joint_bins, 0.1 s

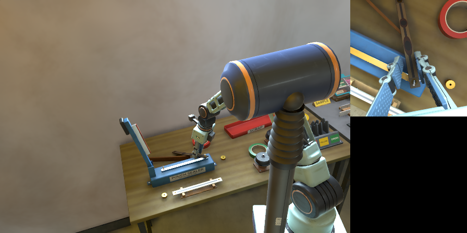R joints -32 29 10 107 1 28 158, 434 377 79, 15 26 -95, 87 -49 0, 28. Torso joints 243. Base. Camera -522 267 965, 81 16 -57, 10 -99 -13

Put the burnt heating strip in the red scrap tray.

129 128 129 129 129 126 127 54 128 128 128 128
